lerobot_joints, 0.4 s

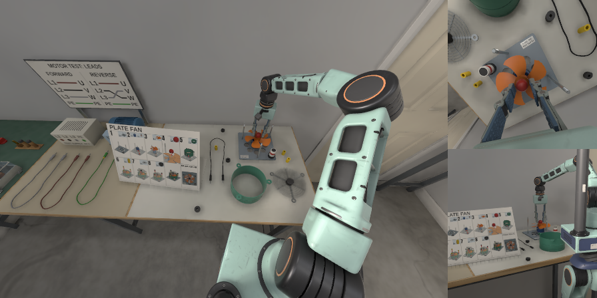R joints 14 59 50 78 -46 65 42, 604 150 118, -1 0 -100, 0 100 0, 37. Torso joints 443. Base. Camera -8 158 711, 59 19 -79, 30 -95 0
{"j1.pos": 13.7, "j2.pos": 58.7, "j3.pos": 50.1, "j4.pos": 77.5, "j5.pos": -46.2, "j6.pos": 65.3, "j7.pos": 41.7, "grip.pos": 27, "t1.pos": 443.3, "forward.pos": 0.0, "left.pos": 0.0, "turn_left.pos": 0.0}

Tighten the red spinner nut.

{"j1.pos": 17.6, "j2.pos": 62.7, "j3.pos": 58.7, "j4.pos": 78.0, "j5.pos": -54.2, "j6.pos": 69.0, "j7.pos": -10.0, "grip.pos": 27, "t1.pos": 442.3, "forward.pos": 0.0, "left.pos": 0.0, "turn_left.pos": 0.0}
